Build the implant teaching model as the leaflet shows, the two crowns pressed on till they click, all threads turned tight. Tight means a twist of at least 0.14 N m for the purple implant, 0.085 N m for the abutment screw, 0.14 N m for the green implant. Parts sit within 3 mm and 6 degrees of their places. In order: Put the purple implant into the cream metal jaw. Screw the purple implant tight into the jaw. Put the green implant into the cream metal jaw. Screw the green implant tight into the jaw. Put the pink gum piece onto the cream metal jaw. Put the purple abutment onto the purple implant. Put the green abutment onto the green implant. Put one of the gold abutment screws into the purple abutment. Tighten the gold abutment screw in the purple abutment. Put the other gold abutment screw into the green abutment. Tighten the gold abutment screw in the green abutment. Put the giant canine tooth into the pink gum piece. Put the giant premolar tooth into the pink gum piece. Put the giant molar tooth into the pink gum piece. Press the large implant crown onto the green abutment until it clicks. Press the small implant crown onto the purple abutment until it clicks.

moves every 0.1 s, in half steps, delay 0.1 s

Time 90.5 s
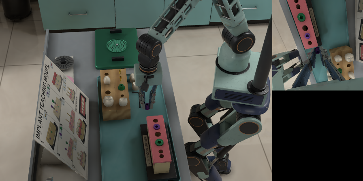C545 R517788516500600500401500489015e573685575

R531524456
R519520472
R508514488
R501508497
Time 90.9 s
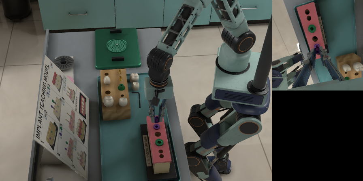C545 R525793505500600500401500489015e572687570

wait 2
R500500500
hold
R500502500
R499506503
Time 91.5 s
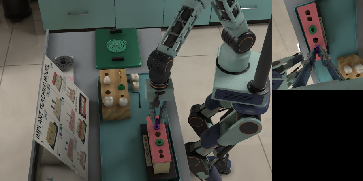C545 R525794505500600500401500489015e572687570

R500510504
R500510504
R501510502
R500510500
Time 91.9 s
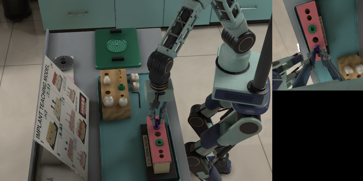C545 R525796506500600500401500489015e571687570

R499510498
R500512500
R500512500
R500512500
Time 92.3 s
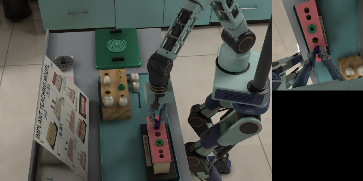C545 R525798506500600500401500489015e570688569

R500496500
hold
R501494502
hold
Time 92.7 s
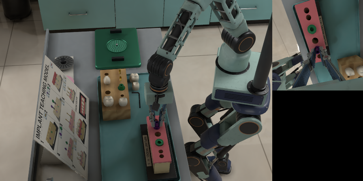C545 R525798506500600500401500489015e570688569

hold
hold
R500498500
R500492500
R500484500
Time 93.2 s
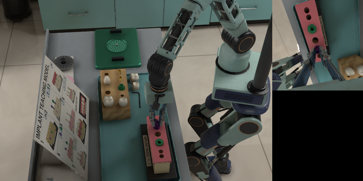C545 R525798506500600500401500489015e570688569

R500480500
R500484500
R500490500
hold
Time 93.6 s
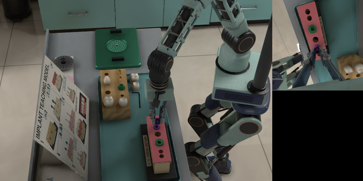C545 R525794506500600500401500489015e572687570

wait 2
R500502500
R500508500
R500512500
R500512500
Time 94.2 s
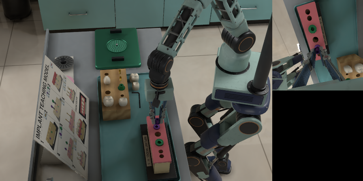C545 R525795506500600500401500489015e572687570

R500510500
R500510500
R500510500
R500512500
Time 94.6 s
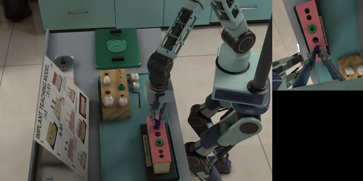C545 R525797506500600500401500489015e571688569

R500512500
R501512502
R501512502
R501512502
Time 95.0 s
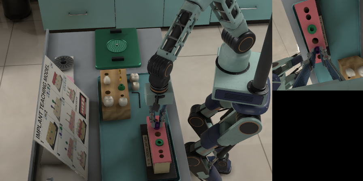C545 R525799505500600500401500489015e570688569

R500500500
hold
hold
hold
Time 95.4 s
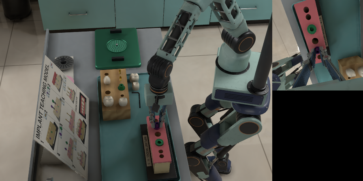C545 R525800505500600500401500489015e570688569

hold
hold
R501500502501500502517
hold
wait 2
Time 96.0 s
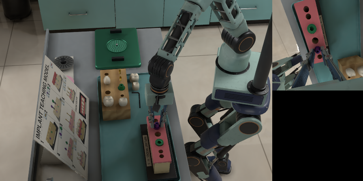C545 R525800506500600500401500489029e570688569

R499496498
R500488500
R500474500
R500454500
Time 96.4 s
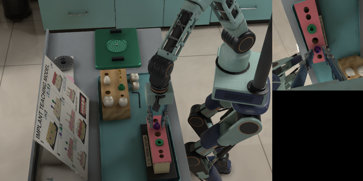C545 R525799506499600500401500489033e571688569

R499442503
R494450511
R487466525
R475478543
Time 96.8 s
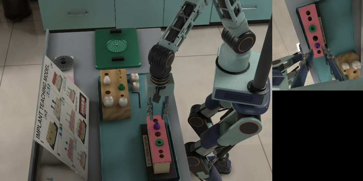C545 R524788507499600500401499489033e574685572

R465486561
R453492579
R448494592
R447498594
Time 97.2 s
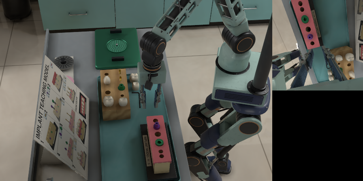C545 R517784519499600500401499489033e576684578

R445502595502502499500
R444508593
R444516593
R447526594
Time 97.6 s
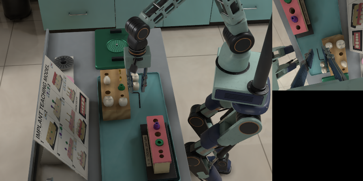C545 R504785540500600500400500490033e574683584

R450538591
R456548580
R463550561
R476544541
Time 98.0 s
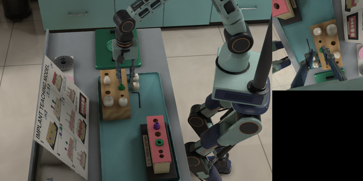C545 R493793559501600500400501490033e567686589

R486536523
R495524509
R499514503
hold
